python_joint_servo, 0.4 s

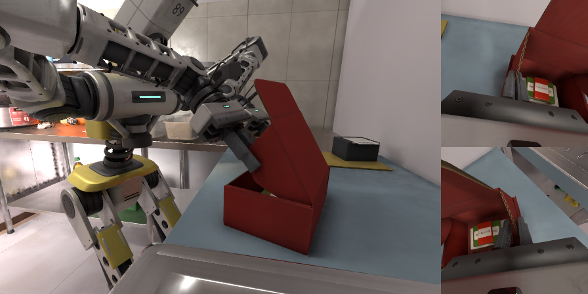R joints 114 33 -107 121 -122 76 96, 491 -92 136, 72 1 -69, -1 -100 -3, 16. L joints 129 27 -129 132 -136 74 124, 476 117 132, 86 6 -51, 8 -100 3, 2. Torso joints 285. Base. Camera 637 -424 249, -53 81 -24, 83 55 1
right.servo_j([1.998, 0.584, -1.872, 2.119, -2.122, 1.321, 1.682])
right.gripper.move(0.016)
left.servo_j([2.249, 0.472, -2.250, 2.306, -2.382, 1.291, 2.157])
left.gripper.move(0.002)
torso.move(0.285)
base.move(0.000, 0.000, 0.000)

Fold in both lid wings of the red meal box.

right.servo_j([2.139, 0.654, -1.764, 2.201, -1.883, 1.371, 1.435])
right.gripper.move(0.021)
left.servo_j([2.249, 0.467, -2.249, 2.300, -2.371, 1.293, 2.152])
left.gripper.move(0.000)
